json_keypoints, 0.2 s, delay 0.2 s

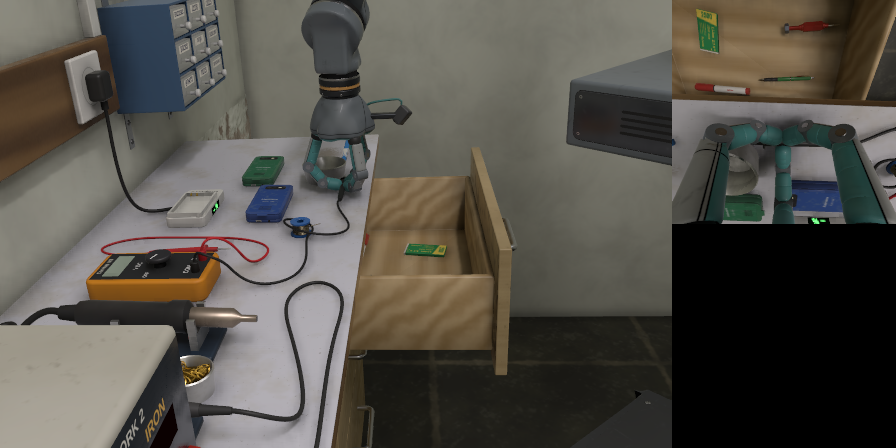R 496 285 190, 2 -1 -100, -29 96 -1, 4, tips 0 -10 131, 6 2 131, -12 6 131. Camera -267 898 552, 73 -56 -39, -63 -77 -7
{"arm": {"points": [494.5, 286.5, 310.3, 499.8, 273.8, 190.5, 492.9, 296.9, 190.2], "thumb": [0.0, -10.2, 131.1], "index": [6.4, 2.0, 131.4], "middle": [-12.1, 5.7, 131.2]}}

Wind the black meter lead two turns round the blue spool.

{"arm": {"points": [494.5, 286.4, 310.4, 503.3, 262.0, 190.7, 489.4, 308.4, 190.0], "thumb": [0.0, -22.8, 133.0], "index": [20.1, 12.5, 132.8], "middle": [-19.7, 11.5, 132.6]}}
